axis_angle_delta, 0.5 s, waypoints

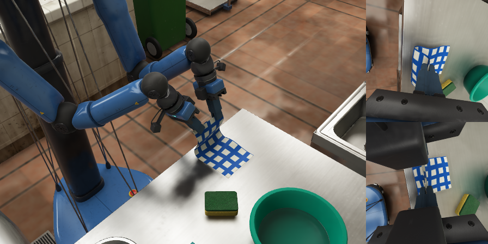R 522 185 119, 33 42 -84, 93 -1 36, 3. L 524 270 118, 38 -3 -92, 92 -1 38, 3. Camera 1079 -393 936, -53 48 -70, 71 70 -5

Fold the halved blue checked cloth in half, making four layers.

right position: 7.5 0.1 -3.0; rotation: -0.02 1.00 -0.02 13.2; gripper: 0.0
left position: 7.3 0.1 -2.8; rotation: 0.03 1.00 -0.03 12.4; gripper: 0.0
